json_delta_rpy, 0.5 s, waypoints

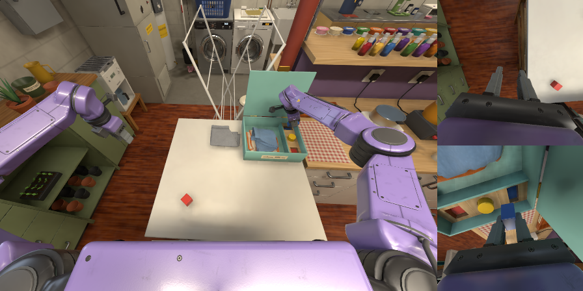R 664 -397 129, 15 -48 -87, 98 -4 19, 25. L 479 373 229, 13 -4 -99, -31 -95 -1, 33. Base. Head 0 55. Camera 122 0 687, 57 0 -82, 0 -100 0

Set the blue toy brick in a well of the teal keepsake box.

{"right": {"position": {"x": 23.3, "y": -8.4, "z": -34.2}, "rotation": {"roll": -0.1, "pitch": -0.3, "yaw": 0.1}, "grip": 0.00}, "left": {"position": {"x": 0.5, "y": 0.1, "z": 0.2}, "rotation": {"roll": 0.1, "pitch": -0.2, "yaw": 0.0}}, "head": {"pan": 0.1, "tilt": 0.0}}
